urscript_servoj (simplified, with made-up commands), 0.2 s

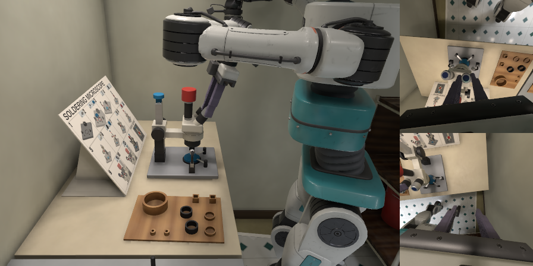R joints 136 55 -124 115 -65 85 47, 389 -260 318, 0 1 -100, 8 -100 -1, 58. L joints 93 18 -90 119 -105 93 -46, 390 20 224, 30 1 -95, -52 84 -15, 28. Torso joints 396. Base. Camera 164 805 535, 27 -86 -43, -95 -32 3
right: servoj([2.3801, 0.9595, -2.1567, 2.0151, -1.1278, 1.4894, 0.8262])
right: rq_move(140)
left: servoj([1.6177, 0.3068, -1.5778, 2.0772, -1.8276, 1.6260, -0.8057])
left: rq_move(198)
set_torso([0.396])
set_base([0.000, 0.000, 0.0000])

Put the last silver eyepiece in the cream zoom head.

right: servoj([2.3792, 0.9584, -2.1568, 2.0138, -1.1277, 1.4890, 0.8258])
left: servoj([1.6126, 0.3112, -1.5846, 2.0706, -1.8363, 1.6200, -0.8152])
left: rq_move(255)
